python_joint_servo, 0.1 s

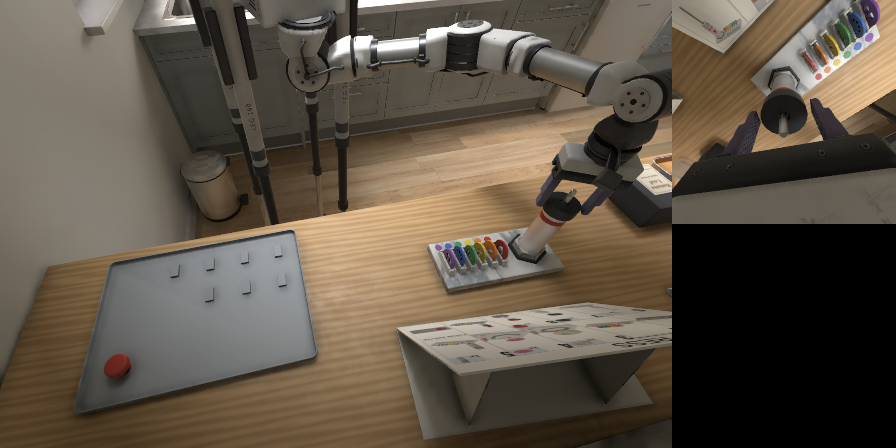R joints -60 99 83 65 85 100 37, 804 284 1064, -1 0 -100, -68 -73 1, 71. Torso joints 685. Base. Camera 979 -298 1533, -56 27 -78, 45 89 -1
arm.servo_j([-1.042, 1.724, 1.455, 1.137, 1.475, 1.744, 0.640])
arm.gripper.move(0.071)
torso.move(0.685)
base.move(0.000, 0.000, 0.000)

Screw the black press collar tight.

arm.servo_j([-1.044, 1.733, 1.470, 1.139, 1.462, 1.734, 0.168])
